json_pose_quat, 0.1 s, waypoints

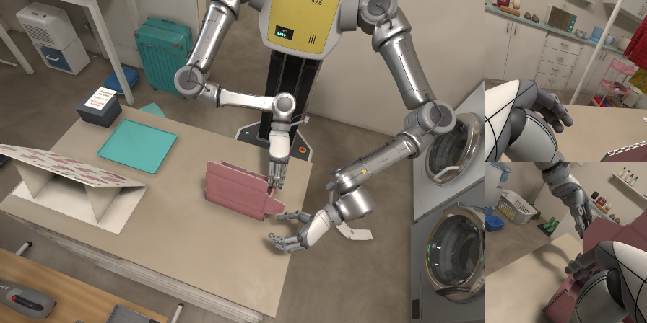R 556 87 79, 20 5 -98, 96 21 21, 104, tips 9 -10 133, 25 112 135, 7 113 135, -11 113 132. L 767 137 118, -3 -82 -57, -100 4 0, 48, tips 13 -19 134, 25 -83 135, 6 -83 135, -11 -84 132. Base. Camera 1080 91 896, -53 -14 -84, -32 94 5
{"right": {"position": [0.556, 0.087, 0.079], "rotation": [0.065, 0.622, 0.776, 0.081], "gripper": 0.104, "thumb": [0.009, -0.010, 0.133], "index": [0.025, 0.112, 0.135], "middle": [0.007, 0.113, 0.135], "ring": [-0.011, 0.113, 0.132]}, "left": {"position": [0.767, 0.137, 0.118], "rotation": [0.333, 0.613, -0.641, 0.320], "gripper": 0.048, "thumb": [0.013, -0.019, 0.134], "index": [0.025, -0.083, 0.135], "middle": [0.006, -0.083, 0.135], "ring": [-0.011, -0.084, 0.132]}, "base": [0.000, 0.000, 0.000]}

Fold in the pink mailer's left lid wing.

{"right": {"position": [0.557, 0.085, 0.063], "rotation": [0.065, 0.622, 0.776, 0.082], "thumb": [0.009, -0.012, 0.132]}, "left": {"position": [0.762, 0.120, 0.118], "rotation": [0.332, 0.614, -0.642, 0.317], "thumb": [0.014, -0.019, 0.134], "ring": [-0.011, -0.083, 0.132]}, "base": [0.000, 0.001, 0.001]}
